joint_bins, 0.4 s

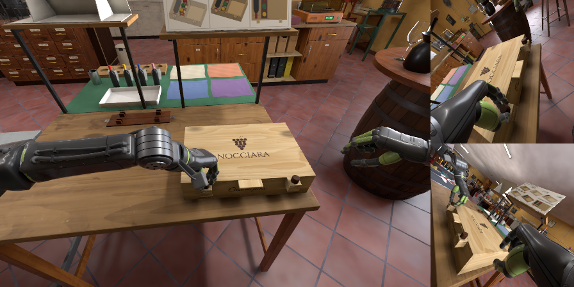R joints -45 75 47 98 -36 52 109, 419 -414 176, 39 41 -83, 58 59 56, 14, tips 15 26 124, 15 67 126, 6 43 74, -10 40 66, -21 39 60. L joints 87 31 -91 116 63 -59 43, 423 -15 107, -1 -1 -100, -66 75 0, 14, tips 15 -33 124, 24 -62 125, 5 -61 125, -10 -43 56, -22 -42 51. Torso joints 369. Base. Head -6 42. Camera 104 -11 545, 74 -8 -67, -10 -99 0

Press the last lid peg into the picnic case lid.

128 128 128 128 128 128 128 39 128 128 128 128 128 128 128 128 128 128 128 128 128 128 128 128 128 128 128 128 128 128 112 128 144 129 128 115 129 128 115 129 128 129 131 128 129 130 128 128 128 128 128 128
